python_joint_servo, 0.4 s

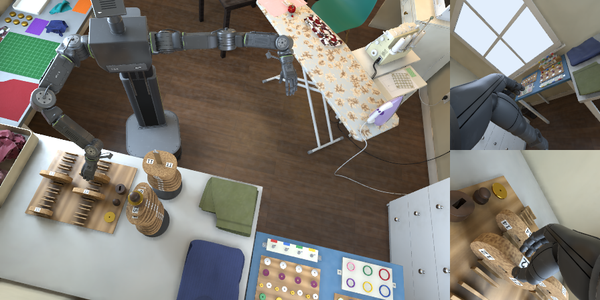R joints 89 31 -125 82 -124 64 -92, 582 -241 124, -19 -20 -96, 92 -38 -10, 28, tips 13 19 104, 18 59 105, 3 60 105, -11 60 102, -23 61 91. L joints 144 84 -112 35 107 -74 -48, 400 756 490, 30 3 -95, -95 -9 -30, 81, tips 13 10 103, 18 -89 104, 3 -90 105, -11 -90 102, -24 -88 86. Torso joints 837. Base. Camera 1174 250 1569, -40 14 -90, 16 98 8
right.servo_j([1.552, 0.536, -2.185, 1.438, -2.170, 1.113, -1.607])
right.gripper.move(0.028)
right.move_thumb(0.013, 0.019, 0.104)
right.move_index(0.018, 0.059, 0.105)
right.move_middle(0.003, 0.060, 0.105)
right.move_ring(-0.011, 0.060, 0.102)
right.move_little(-0.023, 0.061, 0.091)
left.servo_j([2.507, 1.470, -1.961, 0.611, 1.862, -1.283, -0.835])
left.gripper.move(0.081)
left.move_thumb(0.013, 0.010, 0.103)
left.move_index(0.018, -0.089, 0.104)
left.move_middle(0.003, -0.090, 0.105)
left.move_ring(-0.011, -0.090, 0.102)
left.move_little(-0.024, -0.088, 0.086)
torso.move(0.837)
base.move(0.000, 0.000, 0.000)

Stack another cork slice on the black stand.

right.servo_j([1.514, 0.530, -2.179, 1.409, -2.191, 1.094, -1.602])
right.gripper.move(0.027)
left.servo_j([2.507, 1.470, -1.960, 0.610, 1.862, -1.284, -0.835])
